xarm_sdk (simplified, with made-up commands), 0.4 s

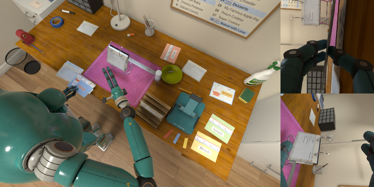R 396 -125 283, 45 88 -15, 17 8 98, 120, tips 0 -69 145, 12 68 147, -12 68 146. L 264 151 33, 96 -27 -2, -2 -1 -100, 0, tips 0 7 145, 12 -5 147, -12 -7 146. Base. Camera 218 -458 948, 28 20 -94, 55 -83 -1
right.set_servo_cartesian([396.1, -124.6, 283.1, 98.6, -6.5, 152.0])
right.set_gripper_position(807)
right.move_thumb(0.0, -69.1, 145.5)
right.move_index(11.5, 68.0, 146.5)
right.move_middle(-11.5, 67.6, 146.5)
left.set_servo_cartesian([264.2, 150.8, 33.2, -90.9, -0.6, -105.6])
left.set_gripper_position(0)
left.move_thumb(0.0, 7.0, 144.8)
left.move_index(11.5, -5.4, 146.7)
left.move_middle(-11.5, -6.9, 145.9)
base.move(0.0, 0.0, 0.0)

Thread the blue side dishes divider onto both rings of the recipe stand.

right.set_servo_cartesian([396.2, -124.6, 283.0, 98.7, -6.5, 151.9])
right.set_gripper_position(810)
right.move_thumb(0.0, -69.7, 144.9)
right.move_index(11.5, 68.4, 146.2)
right.move_middle(-11.5, 67.9, 147.1)
left.set_servo_cartesian([325.4, 171.1, 118.2, -96.1, -2.9, -105.3])
left.move_thumb(0.0, -7.5, 137.1)
left.move_index(11.5, 7.4, 140.5)
left.move_middle(-11.5, 3.4, 140.9)
